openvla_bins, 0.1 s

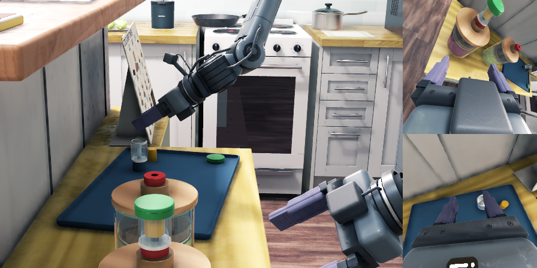R -132 -31 1385, -81 48 34, 22 -28 93, 59. L 101 139 695, -79 47 39, -2 -66 75, 94. Base. Camera 516, 1 -96 -29

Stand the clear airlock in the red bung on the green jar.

127 132 137 128 131 130 160 128 128 128 128 128 128 255 128 128 128
